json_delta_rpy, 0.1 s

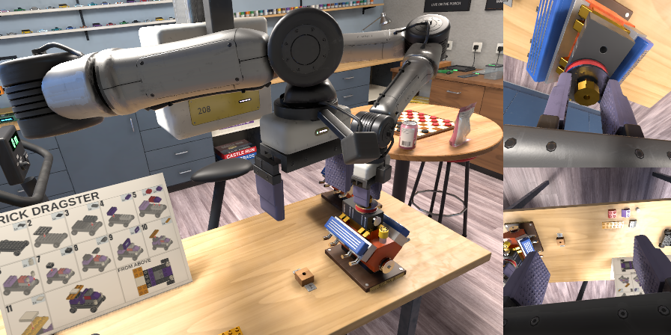R 603 -148 433, 0 0 -100, 0 -100 0, 94. L 411 195 207, 0 0 -100, -15 99 0, 35. Base. Camera 889 -380 645, -79 43 -43, 51 85 -8

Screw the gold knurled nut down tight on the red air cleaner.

{"left": {"rotation": {"roll": 0.0, "pitch": 0.0, "yaw": 12.7}}}
